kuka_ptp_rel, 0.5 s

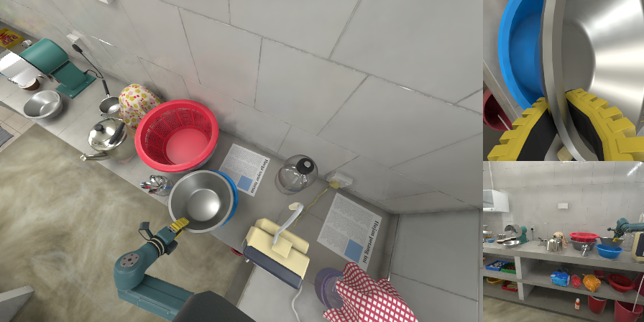R joints -105 -27 20 92 -37 -98 19, 133 232 224, 63 -4 -77, 77 -8 63, 2. Torso joints 667. Base. Camera 248 28 939, 31 18 -93, 50 -87 0

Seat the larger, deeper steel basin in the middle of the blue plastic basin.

GRIP(0.5)
